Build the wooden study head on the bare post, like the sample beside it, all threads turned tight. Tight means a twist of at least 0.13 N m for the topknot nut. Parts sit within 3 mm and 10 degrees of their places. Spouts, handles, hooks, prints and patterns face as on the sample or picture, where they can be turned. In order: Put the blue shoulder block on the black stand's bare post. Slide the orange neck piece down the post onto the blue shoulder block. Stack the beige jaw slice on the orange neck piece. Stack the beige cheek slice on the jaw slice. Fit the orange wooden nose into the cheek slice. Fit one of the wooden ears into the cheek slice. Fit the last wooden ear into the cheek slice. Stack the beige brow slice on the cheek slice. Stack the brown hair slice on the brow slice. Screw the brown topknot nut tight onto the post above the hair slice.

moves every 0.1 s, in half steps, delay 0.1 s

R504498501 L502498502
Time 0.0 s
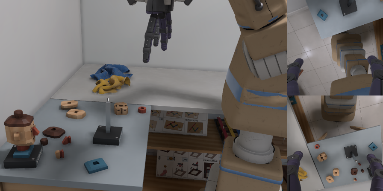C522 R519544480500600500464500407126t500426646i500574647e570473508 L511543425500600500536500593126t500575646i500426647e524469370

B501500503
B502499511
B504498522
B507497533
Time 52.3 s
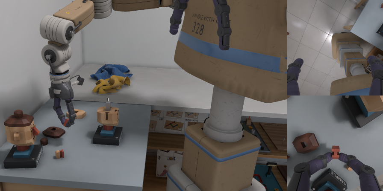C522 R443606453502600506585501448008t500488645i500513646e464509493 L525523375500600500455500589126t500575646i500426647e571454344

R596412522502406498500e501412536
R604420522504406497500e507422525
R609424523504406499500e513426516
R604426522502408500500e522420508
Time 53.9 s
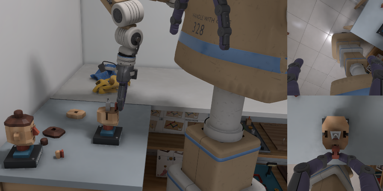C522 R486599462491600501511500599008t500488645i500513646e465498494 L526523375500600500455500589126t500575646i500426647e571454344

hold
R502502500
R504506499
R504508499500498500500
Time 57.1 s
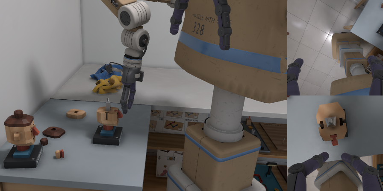C522 R491599459492600503540501592027t500478646i500521647e466498488 L526523375500600500455500589126t500575646i500426647e571454344

R436478464500588500500
R425480460500592498500
R420480459500592498500
R420478459500592500500e504500487
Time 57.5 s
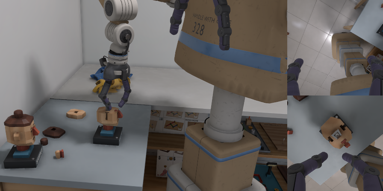C522 R477594452496600507587500550028t500477646i500522647e466497490 L525523375500600500455500589126t500575646i500426647e571454344

R422480458498592502500e506500478
R423480460498592502500e509500472
R423480460498592502500e516498456
R420480459498592502500
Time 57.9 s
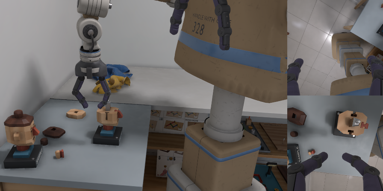C522 R461591443502600508599499485028t500477646i500522647e468497484 L526523375500600500455500589126t500575646i500426647e571454344

R422478458498590502500
R425482464500588500500
R433488469500582502500e547538409
R448500474499572504500e547546419
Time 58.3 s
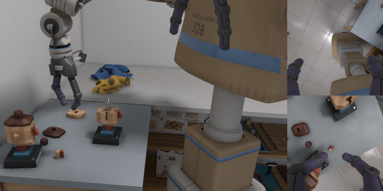C522 R445587435507600506569499428028t500477646i500522647e474502469 L525523375500600500455500589126t500575646i500426647e571454344

R463510479499556504500e538546444
R482520491498538502500e519540472
R496520499498524502500
R501512504
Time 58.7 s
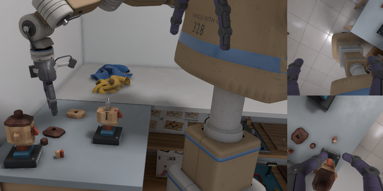C522 R438590430507600503539500408028t500477646i500522647e479510461 L526523375500600500455500589126t500575646i500426647e571454344

hold
hold
hold
hold
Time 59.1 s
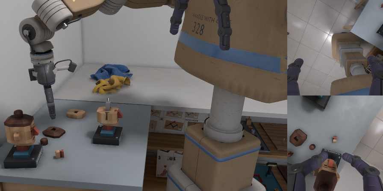C522 R437592430507600502536500407028t500477646i500522647e479510462 L526523375500600500455500589126t500575646i500426647e571454344

hold
R505498507
R508498509
hold
R505496505
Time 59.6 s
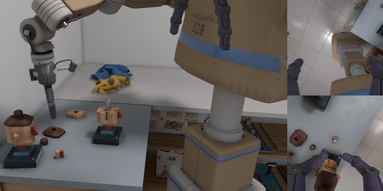C522 R438592431507600502536500407028t500477646i500522647e479510462 L526523375500600500455500589126t500575646i500426647e571454344

hold
hold
R505504503e500508500 L502504502e496510501
R505518503e496516503 L502518502e494522501
